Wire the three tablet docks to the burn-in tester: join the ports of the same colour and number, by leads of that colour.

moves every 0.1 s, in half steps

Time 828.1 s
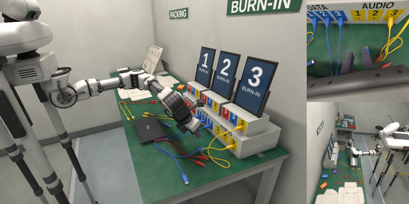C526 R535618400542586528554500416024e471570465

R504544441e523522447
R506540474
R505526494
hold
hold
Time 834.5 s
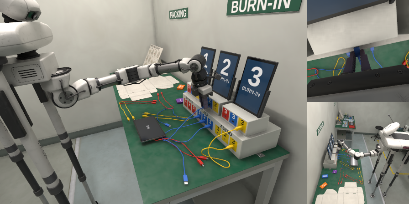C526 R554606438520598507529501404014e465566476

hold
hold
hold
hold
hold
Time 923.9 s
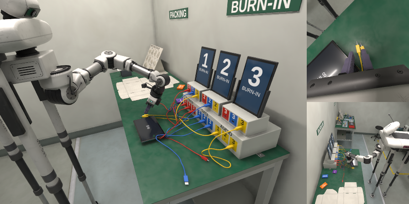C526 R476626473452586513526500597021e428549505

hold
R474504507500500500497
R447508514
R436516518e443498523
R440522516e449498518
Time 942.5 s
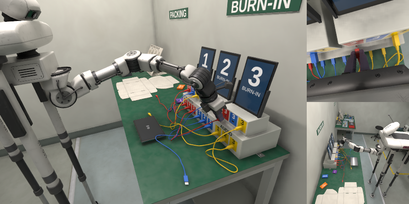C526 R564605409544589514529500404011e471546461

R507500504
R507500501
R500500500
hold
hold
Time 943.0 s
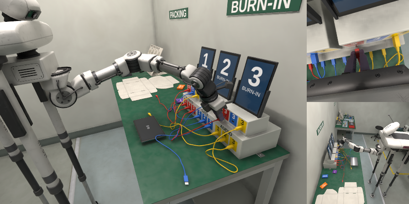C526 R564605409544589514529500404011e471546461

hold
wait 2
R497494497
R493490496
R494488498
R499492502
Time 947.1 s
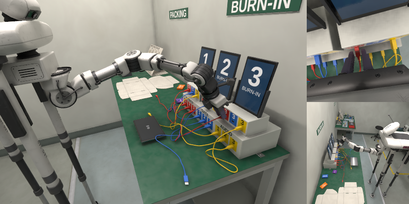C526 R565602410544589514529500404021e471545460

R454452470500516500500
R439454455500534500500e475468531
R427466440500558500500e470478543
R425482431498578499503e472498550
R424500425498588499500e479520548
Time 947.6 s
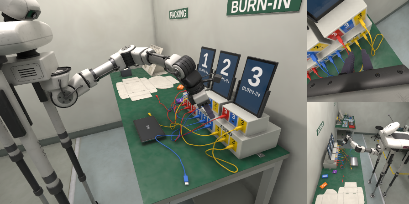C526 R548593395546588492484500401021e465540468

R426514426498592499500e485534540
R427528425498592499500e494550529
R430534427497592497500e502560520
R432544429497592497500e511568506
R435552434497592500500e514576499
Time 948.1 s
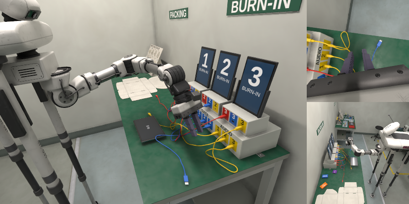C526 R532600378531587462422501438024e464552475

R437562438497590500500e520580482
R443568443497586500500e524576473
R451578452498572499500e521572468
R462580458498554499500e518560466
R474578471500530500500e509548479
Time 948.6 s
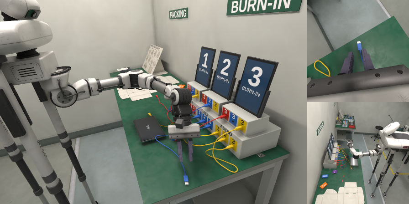C526 R518618364500587450400500501024e469571468

R488556483
R497530495
hold
hold
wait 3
R499500502
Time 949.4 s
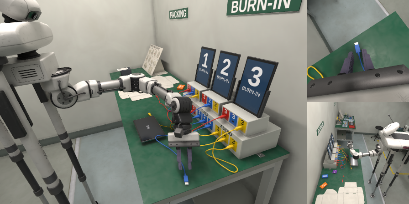C526 R517626362497587451400500506024e470575467

hold
hold
hold
R500516490
R501530480
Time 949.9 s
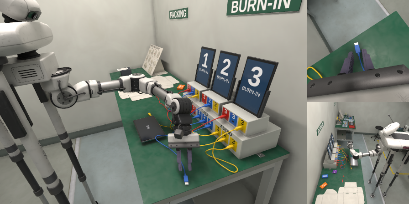C526 R516628361497587451400500506024e470575467

R501536480
R500530487
R499524494
R498518496
R500512497e500502497
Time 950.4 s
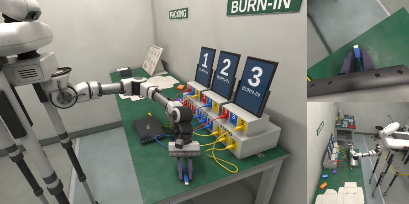C526 R516634358497587451400500506024e471580464

R501508498e499496502
R502506501498500499476
hold
hold
R500506500502500501500
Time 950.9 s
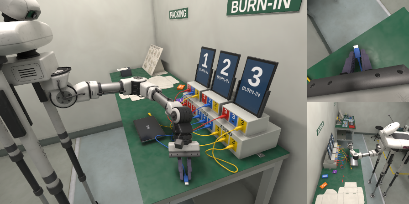C526 R516635358498586450400501506014e471579464

hold
hold
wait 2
R502484501
R505458504500494500500
R515422510500474500500e499452514
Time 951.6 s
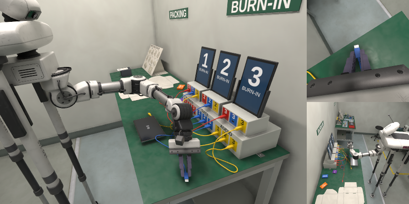C526 R517629359499587450400500502014e471578464

R525404520500450500500e494428523
R534402528500426500500e490414528
R543412536502408501500e488408521
R551422545502400501500e488412511
R556426554500398500500e489414501
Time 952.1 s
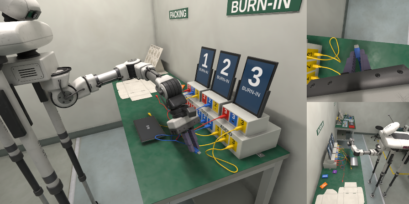C526 R528606368533587463424500435014e468557470

R563438562500398500500e495424488
R568454569500398500500e502438473
R573476572500396500500e509452461
R574496574500400500500e518470450
R578518572501412498500
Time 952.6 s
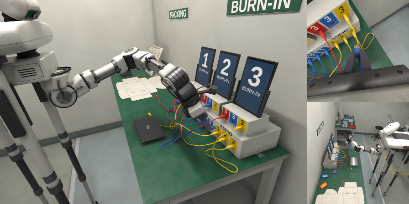C526 R544598384550587498496500400014e469542463

R577534563501430498500
R566538546500458500500
R551530529500484500500
R528518513
R510506503500500500500
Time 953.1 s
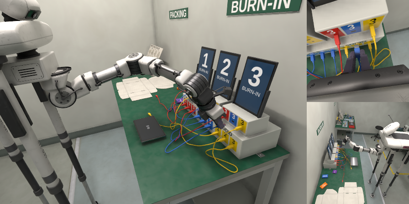C526 R559605395548587515529500404014e473547456

hold
hold
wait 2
R512496505501500498500e499490494
R524490509500500497500e502492491
R529492508500500497500
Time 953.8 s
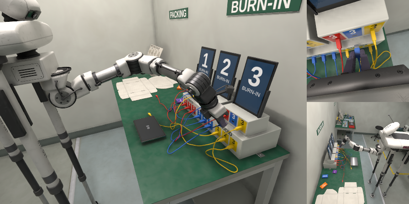C526 R562603396549586515530500404014e474546455

R528498507
R523500506
R519500505
R515500504
R513500506
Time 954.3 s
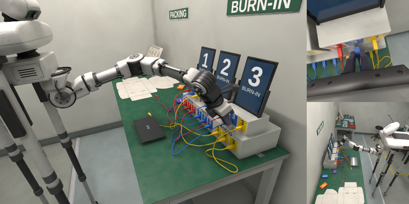C526 R567604398549586515529500404014e475548453

R512500505
R510500503
R513500503
R516500506
R521500507
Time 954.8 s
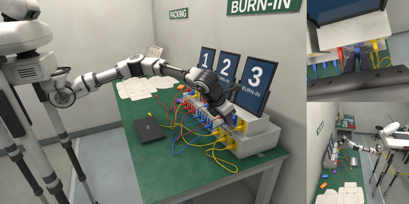C526 R568603398548587515530500404014e475549451

R522500508
R525502507
R529502508
hold
hold
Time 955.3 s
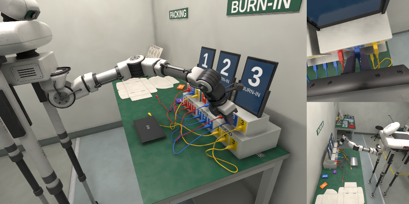C526 R569603398547587515530501405014e476550450

R510500503
R500502500e495488509
R497500500e495488509
Re499498504
hold
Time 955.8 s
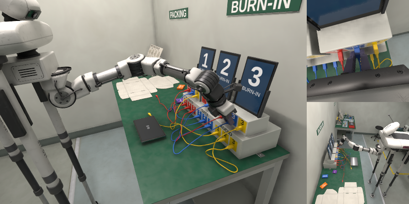C526 R569603398549586515529500404014e475548451

hold
R497500500500500500510
hold
hold
hold
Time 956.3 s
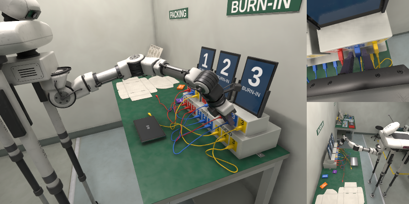C526 R569603399549586515529500404024e475549452

hold
hold
R488482498
R472464503500498500500
R444450521500492500500
R420452543500484500500e463450558
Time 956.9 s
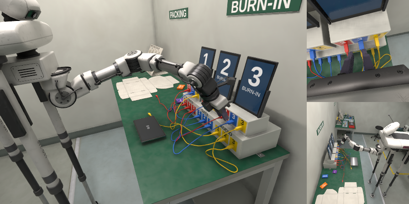C526 R561596401549586517533500406024e473545456

R406464568502468501500e455450564
R400480584500454503497e454458563
R398494592500442503500e461492564
R399502598500434503500e465508562
R402508598500432503500e464506556
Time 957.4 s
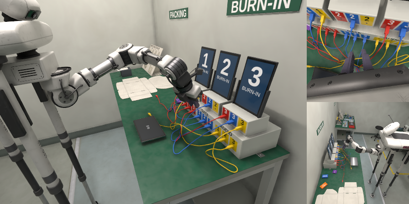C526 R535593423536586536571500430021e462538472

R402512598502432501500e458490551
R402518598502432501500e452478546
R402522598500430503500e451486547
R404526598499430502500e448496551
R406532596499432502500
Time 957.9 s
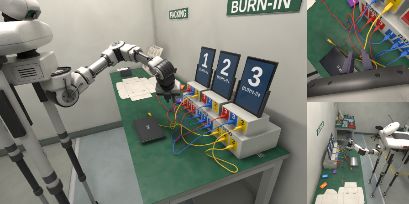C526 R510598447510586549598499482021e449535486

R405538593502432501500
R408544590500434503500
R413552587499438502500e441524550
R419562583500444500500e436508543
R432574571502458501500e448512535
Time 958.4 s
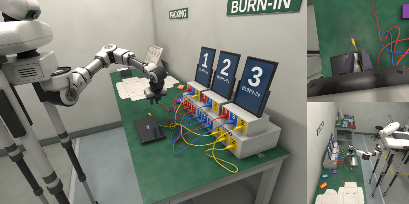C526 R488611470483587547593499536021e434540499

R447582555500472500500e460528529
R469576534e477536522
R484560520500496500500e494532511
R495532506
R499512502
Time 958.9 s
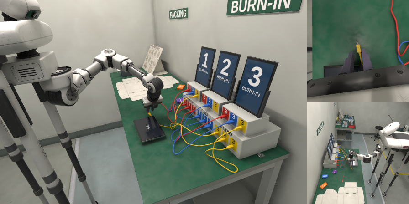C526 R482626476478587545590500544021e428547504

hold
hold
R498514512
R496528520
R493534521
R495530512
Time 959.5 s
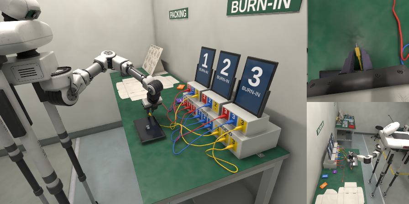C526 R481631479478587545590500544021e427549505

R498524506
R500518503
R500512500
R498508499
R498506499
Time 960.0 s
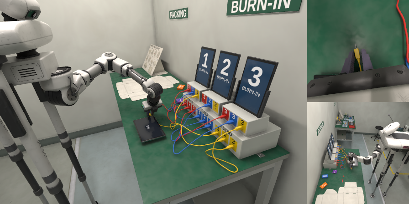C526 R481634480478586545590499544021e427552505

hold
R500506500499500502479
hold
hold
hold
hold
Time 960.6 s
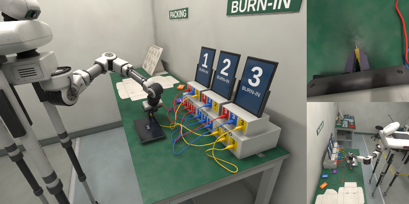C526 R481634480478586545590499544011e427552505

hold
hold
hold
R507504501
R521500507e509494495
R537492512
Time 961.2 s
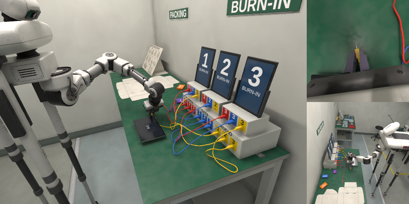C526 R483634481478587545590500544011e428552505

R541480513
R532464508
R520448504501504498500
R517424498500512500500e492452494
R524402493500522500500e490440490
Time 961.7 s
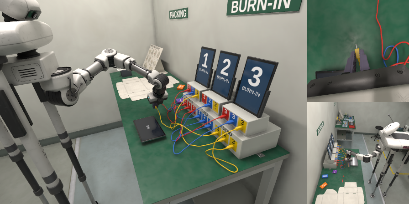C526 R491621483481587546592500539011e430546503

R536390481500538500500e494438485
R548394467500556500500e498442480
R557406446500568500500e508452478
R564420431500572500500e517464476
R571438416500572500500e527472473
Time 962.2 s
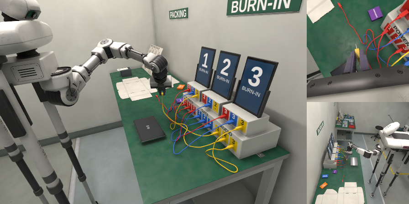C526 R503598472504587550600500492011e431532498

R575456406500574500500e539502478
R575472399500574500500e548528482
R577484397498574499500
R578496396498574499500
R578506396498574499500e548524472
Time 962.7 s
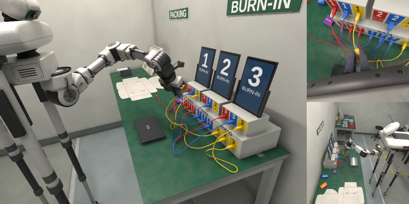C526 R525591444536587535569500428011e443536492

R579518397500570500500e551528469
R581530404500564500500e552532465
R583544421498550499500e553542463
R581554442498534499500e548540464
R566554474498518499500
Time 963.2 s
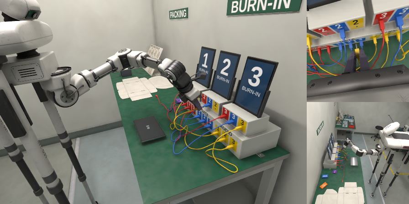C526 R546600423547587515530500405011e457545482

R546544494
R523526503
R507510504
hold
hold
R511496506501500498500
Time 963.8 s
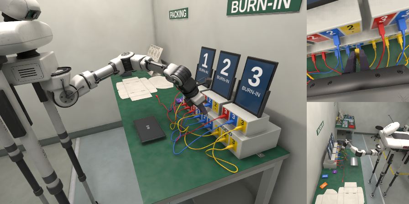C526 R550605424548587515529500404011e460549480

R522490511501500496500
R530492511501500496500
R526496509
R519500505
R513500503
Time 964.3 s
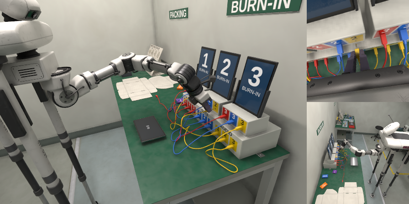C526 R556603426550586515529500404011e461550478

R510500503
R512500505
R513500503e502492494
R513500503e502492494
R515498504e505502494
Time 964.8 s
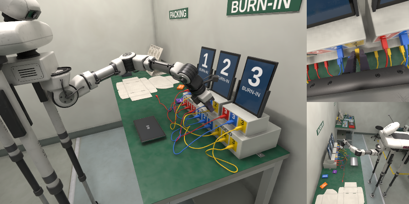C526 R559603427549586515529500404011e462549477

R516500506e504504495
R518500507e505502494
R518500507
R522500508
R521500507
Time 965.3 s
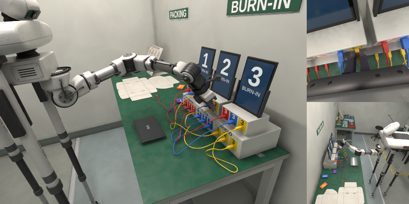C526 R561603427548586515529500404011e463550475

R522500508
hold
hold
R509500505
R499500502
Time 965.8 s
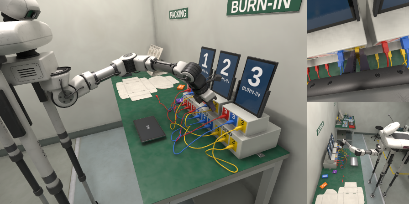C526 R561603427548586515529500404011e463550475

R497500500
hold
hold
R497500500500498500510
hold
hold
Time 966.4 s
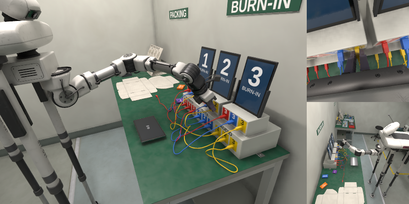C526 R561604427550585515530500405011e463551476

hold
hold
hold
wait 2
R492478501
R479456506
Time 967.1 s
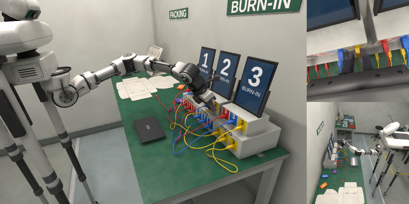C526 R560602427549586515530500405021e462550477

R462436528500496500500e467456527
R445432551500488500500
R434442580500478500500
R426464602500468503500e433472556
R428488617500458503500e434478552
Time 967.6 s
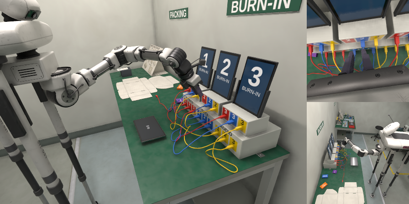C526 R548588440548585521540500408021e450540488

R429502621500450503500e435484548
R433516623500446500500e439492543
R435524623500446500500e443498538
R437530621500448503500e445504535
R438534620500448503500e452508530
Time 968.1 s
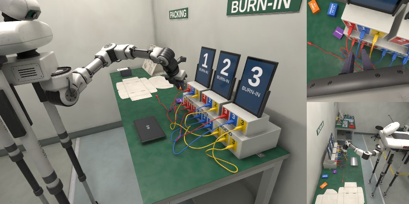C526 R528592474532586540579500438021e434539499

R440540617499448502500e453512529
R442542615500448500500e458516525
R443546616500448500500e463522524
R445548615500448500500e464524522
R444550612499448502500e472526518
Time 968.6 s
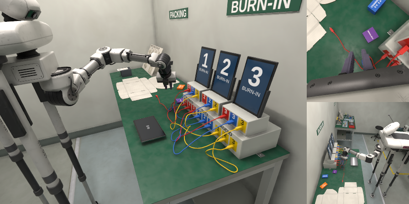C526 R514602501512586549597500476021e422543505

R444552612499448502500e473528517
R446554611500454500500e475530515
R447556609502460501500e475536515
R452558603502472501500e473534514
R458558592500482500500e474530512
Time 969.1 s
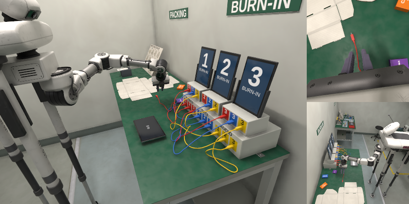C526 R499617532490587549598501519021e416552510

R470552568
R480540543
R492524519501500498500
hold
hold
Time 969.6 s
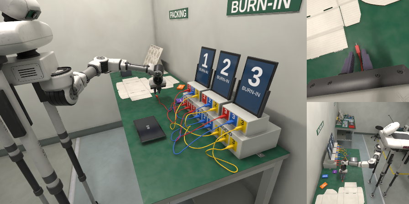C526 R494626543489587549597500522021e412557511

hold
hold
R497514510500494500500
R495530522500490500500
R495536522
R497530513500498500500
